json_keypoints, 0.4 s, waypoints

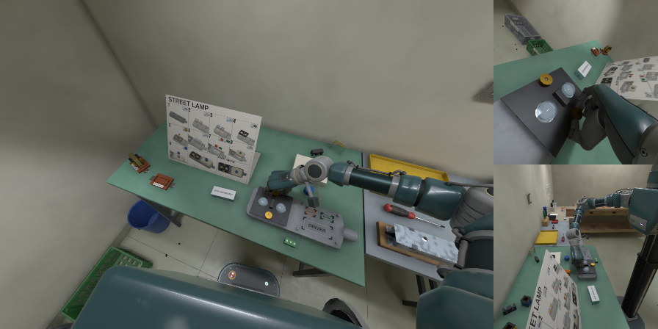R 425 -42 896, 5 2 -100, -10 99 2, 9, tips 15 31 107, 20 65 109, 7 45 69, -10 42 62, -21 41 56. Base. Camera 124 10 1510, 56 12 -82, 20 -98 0
{"arm": {"points": [419.5, -45.1, 1015.6, 426.7, -56.8, 895.5, 423.8, -28.2, 896.0], "thumb": [14.8, 30.9, 107.4], "index": [20.2, 64.7, 109.4], "middle": [6.6, 44.8, 69.0], "ring": [-10.1, 42.2, 62.0], "little": [-21.4, 40.8, 56.2]}, "base": [0.0, 0.0, 0.000]}

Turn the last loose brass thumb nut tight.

{"arm": {"points": [418.9, -44.6, 1014.6, 426.4, -59.4, 894.5, 422.9, -24.9, 895.1], "thumb": [18.9, 25.8, 106.0], "index": [17.3, 68.6, 108.1], "middle": [6.6, 44.8, 68.3], "ring": [-10.2, 42.2, 62.1], "little": [-21.0, 40.8, 56.2]}, "base": [0.0, 0.2, 0.000]}
